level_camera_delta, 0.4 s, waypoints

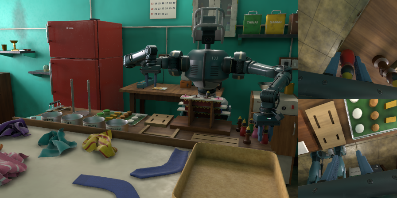R 15 264 1567, 0 100 0, -94 0 35, 42. L 555 452 1149, 1 100 0, -100 1 1, 34. Base. Camera 475, 0 22 98, 100 -1 0

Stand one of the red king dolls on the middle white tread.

R501500501499499499500 L500475505500499501467 B500500500
